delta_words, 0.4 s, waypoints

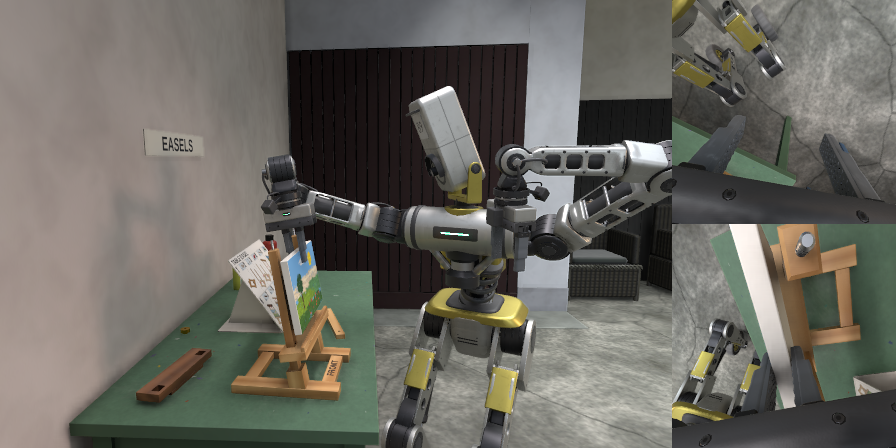R -91 225 1011, 17 99 -3, -97 17 14, 16. L 361 213 921, 2 99 10, 17 9 -98, 78. Base. Camera 1198, 0 14 99, 100 1 0

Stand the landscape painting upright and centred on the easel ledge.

R left 2 down 6 tipaway 0 close 15 L right 0 B500500500
